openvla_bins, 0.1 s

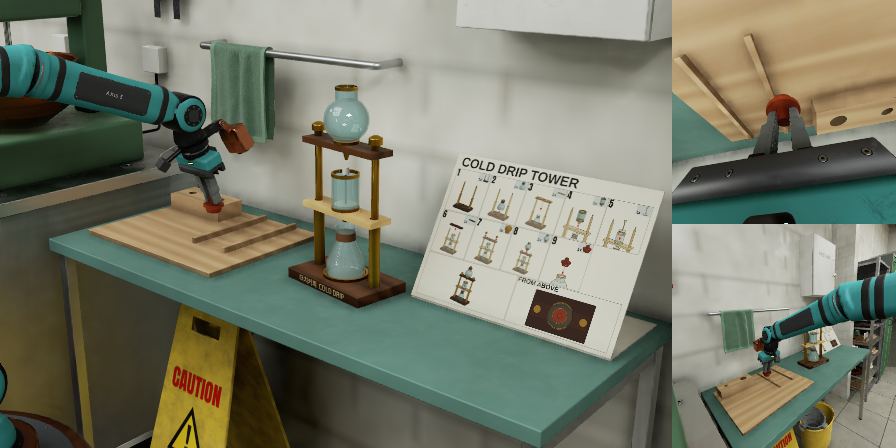R -288 -63 2074, 23 82 53, -74 -21 64, 16. Camera 1466, 0 -95 -31

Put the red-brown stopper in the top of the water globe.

135 120 116 128 129 128 0
